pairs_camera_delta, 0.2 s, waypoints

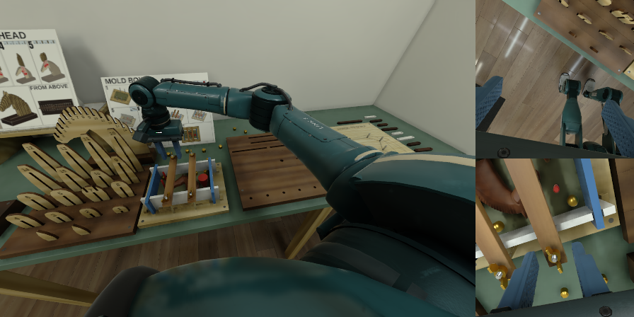R -222 -11 534, 1 73 68, -100 6 -6, 38. L -490 38 166, 0 73 68, 85 -36 38, 110. Base. Head -31 43. Camera 439, 0 -73 -68

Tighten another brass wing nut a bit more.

R: position x=+0 y=+1 z=+1 | base forward=+0 left=+0 turn_left=+0.0 | head pan=+0.1 tilt=+0.0
